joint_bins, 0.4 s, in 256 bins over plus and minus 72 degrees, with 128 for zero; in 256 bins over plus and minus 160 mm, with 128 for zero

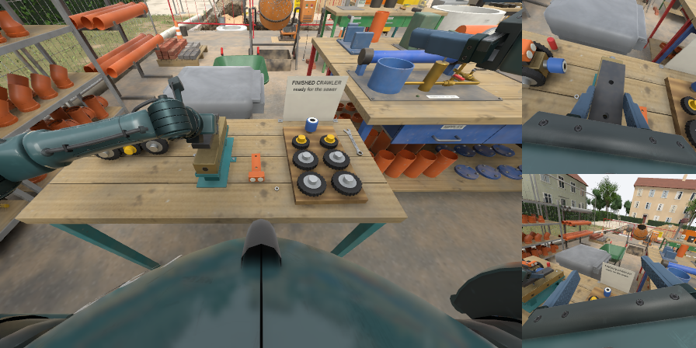R joints 19 72 22 139 -113 55 12, 433 -276 1251, 93 35 -7, 36 -86 36, 110. L joints 76 47 -80 118 32 -77 -106, 554 167 984, 79 0 -62, 0 -100 0, 50. Torso joints 371. Base. Head 0 50. Camera 107 0 1295, 64 0 -77, 0 -100 0

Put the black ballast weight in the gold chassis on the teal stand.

128 128 128 128 128 128 128 255 126 128 127 128 126 129 129 92 128 128 128 128 128 128
